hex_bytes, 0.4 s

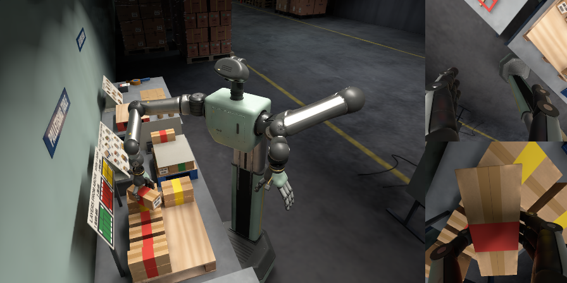R -418 1054 1095, 0 100 0, 51 0 86, 66, tips 0 -44 145, 23 40 147, 0 40 147, -23 40 147. L 225 814 811, 0 100 0, -81 0 59, 126, tips 0 76 145, 23 -74 147, 0 -74 147, -23 -74 147. Base. Camera 1364, -2 55 84, 100 3 0

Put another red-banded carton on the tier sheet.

B7CC678077F77F9CF39898008008008008008008008008008008008007FC8067FD800800800000800800800800800800800800800800800800800800800
